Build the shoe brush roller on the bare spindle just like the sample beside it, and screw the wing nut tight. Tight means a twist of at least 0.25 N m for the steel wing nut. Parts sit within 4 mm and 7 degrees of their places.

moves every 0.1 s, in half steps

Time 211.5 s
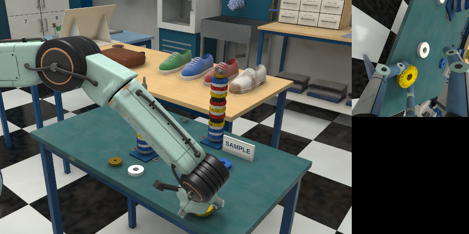C524 R514639440496574567564451559088t500487647i571541647m447531647e450543422

R480428537500494500500
R473418550500494500500
R467418558500492500500
R466418562501492503500
R466420566501492503500
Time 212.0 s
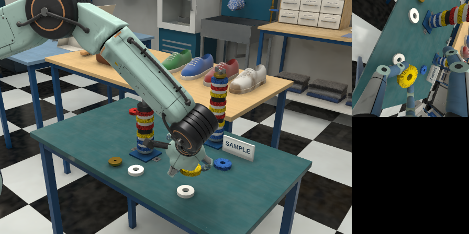C524 R507619452492575566561451562088t500487647i571541647m447531647e445520432

R466422568500492500500
R463424569500492500500
R461426568501492503500
R463428569501490503500
R462430571502488501500
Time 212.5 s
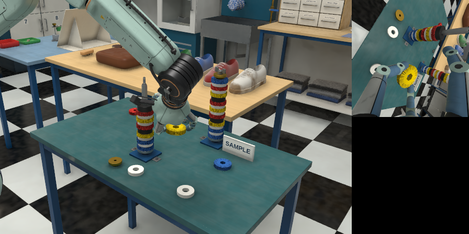C524 R495597473487575565556451567088t500487647i571541647m447531647e435501444

R462430571500488500500
R462430571500486500500
R460432570502484501500
R460432570501478503500
R462432571499472502500
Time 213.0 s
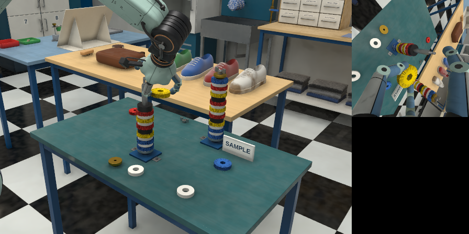C524 R484578492476575562544451575088t500487647i571541647m447531647e424489454

R460442576500472500500
R457456578502474501500
R458476569502482501500
R469496554502490501500
R478504537
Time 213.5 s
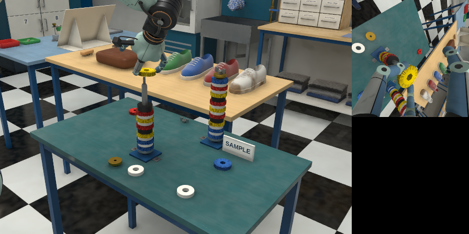C524 R474570509466575557530451582088t500487647i571541647m447531647e418485462

R488506519
R494504508500498500500
R498502506
hold
hold
hold
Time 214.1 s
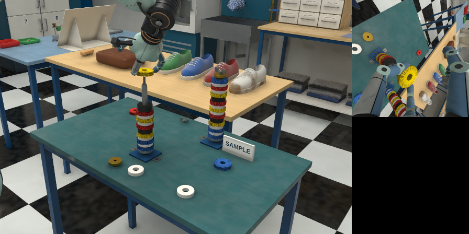C524 R473571512465575557530451582088t500487647i571541647m447531647e417485464

R499506497502498496500
R499514497502496494500
R499528497502494494500
R499540497502496494500
R499540497
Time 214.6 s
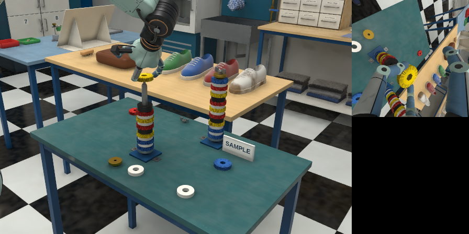C524 R472577511466575557525449582088t500487647i571541647m447531647e419486464

R501530498
R500524500500500500500
R500522500
R500522500
R500524500
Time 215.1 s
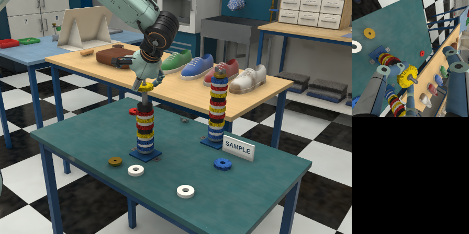C524 R472584511467575557525448582088t500487647i571541647m447531647e422488464

R500542500
R500556500
R498552499
R496538498
R498518499
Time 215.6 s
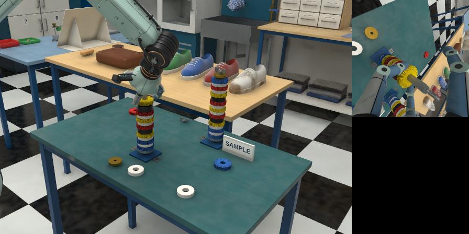C524 R472595511467575557525448582088t500487647i571541647m447531647e426493465

hold
hold
hold
Rt500493500m494503500
Rt500490500m493504500
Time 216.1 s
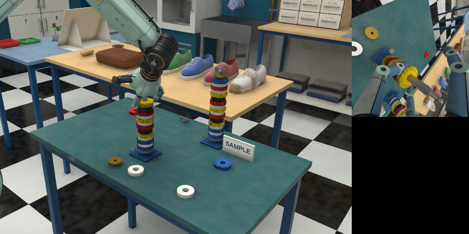C524 R472597511467575557525448582090t500487647i571541647m445532647e427493465

Rt500489499m492505499
Rt500498500m497502499
Rt500504500m501499500
Rt500506500m503498500
Rt500505500
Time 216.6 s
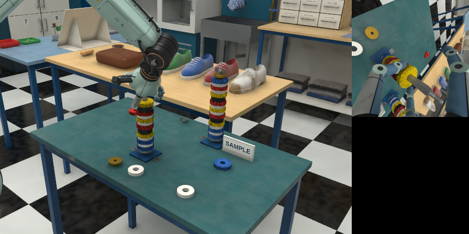C524 R472597511467575557525448582096t500483646i571541647m441534647e426493465

hold
hold
hold
R496500498
R498502495
R505506487
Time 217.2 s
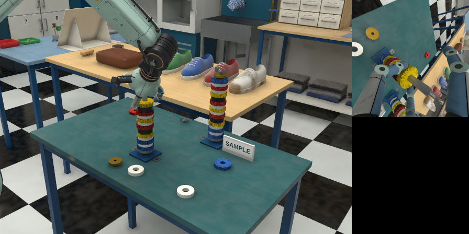C524 R472597510467575557525448582094t500485647i571541647m442534647e426493465

R515514474
R531526452500502500500
R545538432500504500500
R552548420499508502500
R553552418499514502500
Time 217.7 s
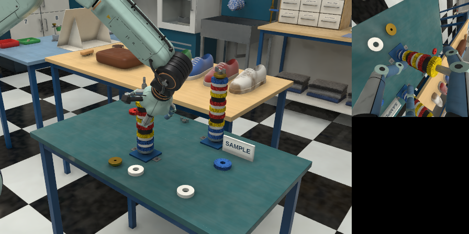C524 R483606494469575559529448581094t500485647i571541647m442534647e435501458

R550556421499524502500
R547562422499530502500
R544568425499534502500
R544574425499536502500
R541576426497536503500
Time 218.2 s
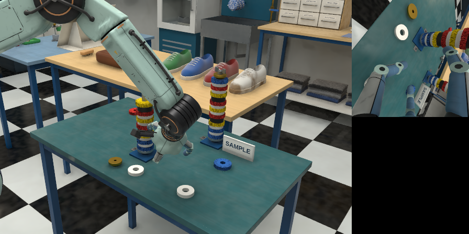C524 R494622475483574565550450570094t500485647i571541647m442534647e444514445

R537574431498534504500
R527562444499528502500
R519550458499520502500
R511532474497512501500
R506518485
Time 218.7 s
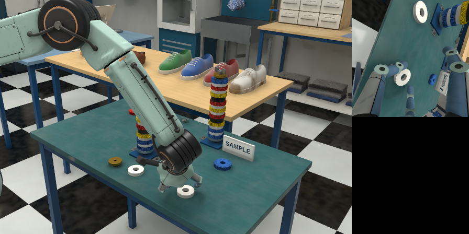C524 R502638461495574567566452558094t500485647i571541647m442534647e448526436

R503508493
R502504496
hold
hold
hold
R508506501
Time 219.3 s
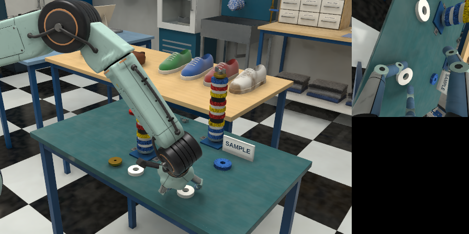C524 R502639461496575566566452558094t500485647i571541647m442534647e448527435

R517514501
R513520501
R508522501
R502514501
R500506500
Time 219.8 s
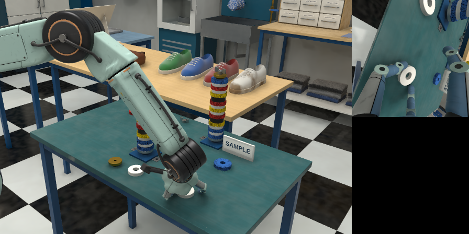C524 R505643461496575566566452558093t500485647i571541647m443535647e450532435

R500504500502500501500m497497500
Rm496496500
R499502502m494495500
Rm505491500
Rm514487501
hold
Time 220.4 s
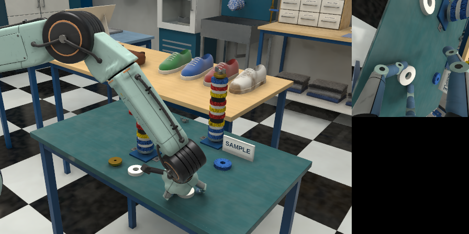C524 R505643461496574567565451558089t500485647i571541647m448531647e450532435

Rm510490501
R497502501499500502500m506493500
Rm506492500
Rm508491499
Rm508491499
hold
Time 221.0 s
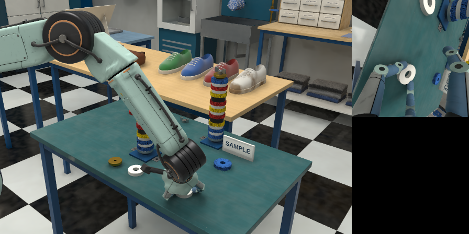C524 R505643461496574567566451558082t500484647i571541647m458524647e450532435

Rt500502499
Rt500503498
Rt500504498
Rt500505498
R498500499
R497488501
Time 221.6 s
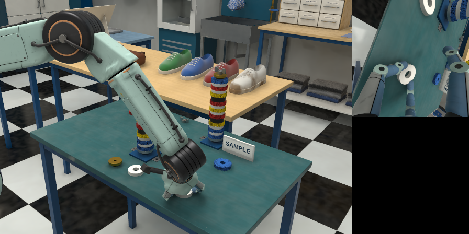C524 R505643461496574567566452558081t500484646i571541647m458524647e450532435

R496472505
R492446514
R486426524
R481412535
R476410542
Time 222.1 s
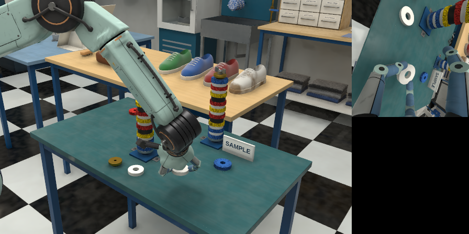C524 R501625467496575567566452558082t500484646i571541647m457523647e445518439

R474410548
R471412549
R471414551
R470416552
R469416554
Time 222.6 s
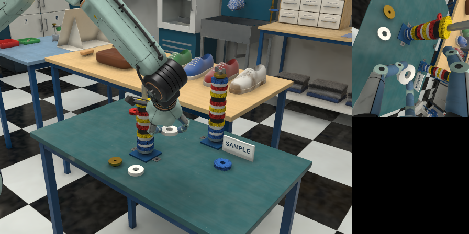C524 R493601481496575566566452558082t500484646i571541647m457523647e433498448

R469418554
R466420555
R466418555
R466420557
R465424559
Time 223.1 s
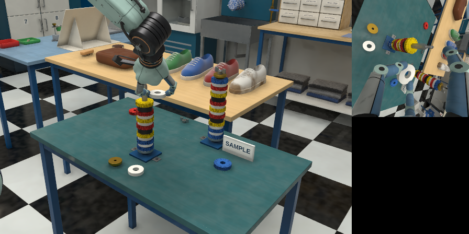C524 R484579496496575566566452558082t500484646i571541647m457523647e417483455

R462436566
R460450572
R462472566
R468492552
R480502533
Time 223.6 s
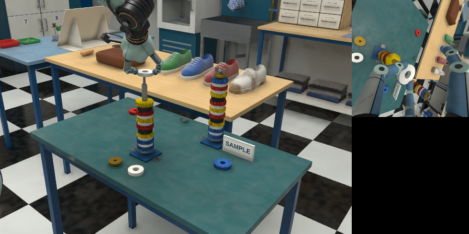C524 R475570511496575566566452558082t500484646i571541647m457523647e405476461

R490504520
R495504511
R496502505
hold
hold
hold
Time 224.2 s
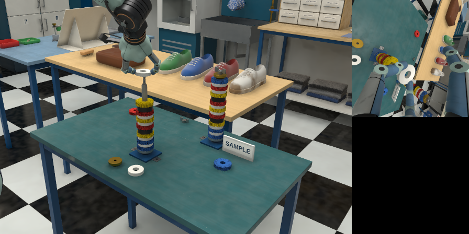C524 R473571514495574567566452558082t500484646i571541647m457523647e404476462

R502508501502498496500
R504516500500496494500
R504532500500496496500
R502544501
R500540500
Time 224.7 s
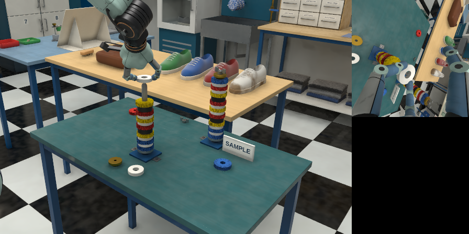C524 R474576514496574567563450560082t500484646i571541647m457523647e408478463

R500530500
R500524500
R500526500
R500538500
R500548500
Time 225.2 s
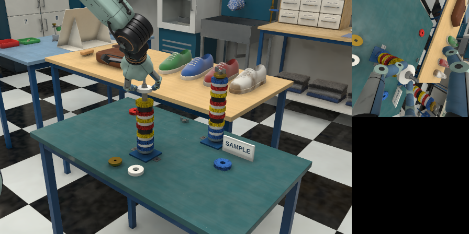C524 R474586514496574567563450560082t500484646i571541647m457523647e412481464

R498542499
R498530499
R498516499
hold
hold
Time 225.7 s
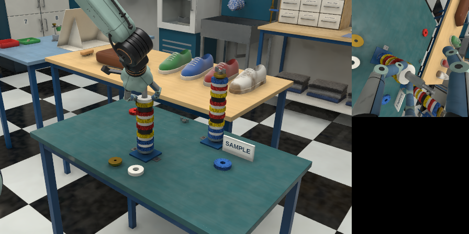C524 R473593514496574567563450559082t500484646i571541647m457523647e416483464

Rt500500501m490506500
Rm484509499
Rt500501501m484509498
Rt500501500m488507498
Rt500501499m497502500
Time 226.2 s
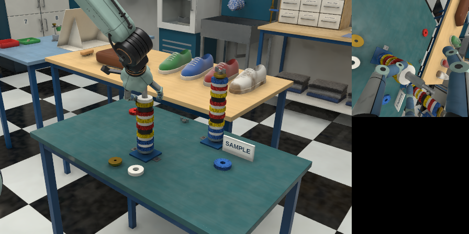C524 R473593514496574567563450559094t500485647i571541647m441532646e416483464

Rt500500498m501499501
Rt500500498m503498501
hold
hold
Rt500500501
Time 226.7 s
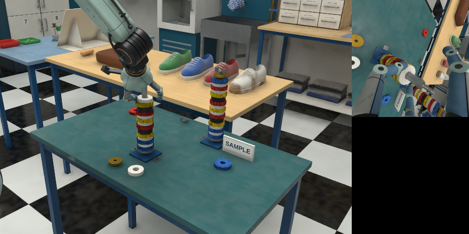C524 R473593514496574567563450559093t500485645i571541647m442531647e416483464

Rt500500502
Rt500500502
hold
Rt500500499
hold
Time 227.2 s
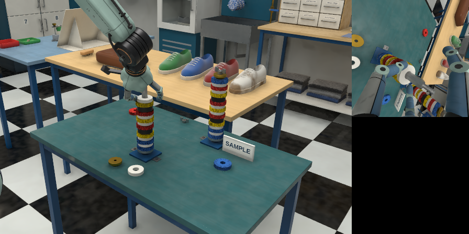C524 R473593514496574567563450559093t500484647i571541647m442531647e415483464

R498496504t500500498
R497486512t500501499
R495472528t500501500
R491456553t500500501m500501500
R487456575
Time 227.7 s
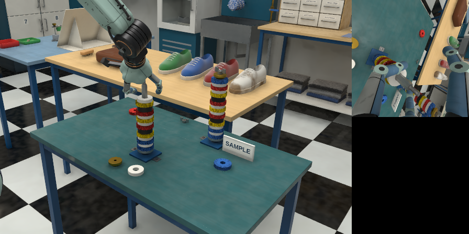C524 R472587521496574567563450560093t500485646i571541647m442532647e412481466

R482474590m500502500
R482498596
R482522596
R480542591
R481556589
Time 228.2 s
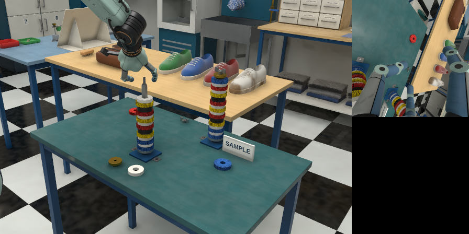C524 R467589546496575566563451560093t500485647i571541647m442533647e410484477

R481564583
R483568577502500501500
R481572577
R482572575
R481572577500502500500
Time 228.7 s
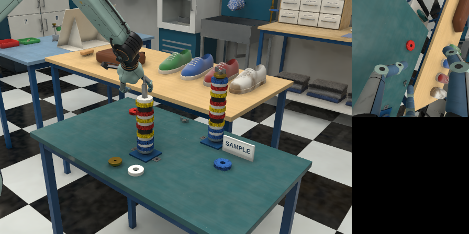C524 R462607568495574567563451560093t500485647i571541647m442533647e416496491

R481568579
R480568580
R482568581
R483568577502502501500
R484570576
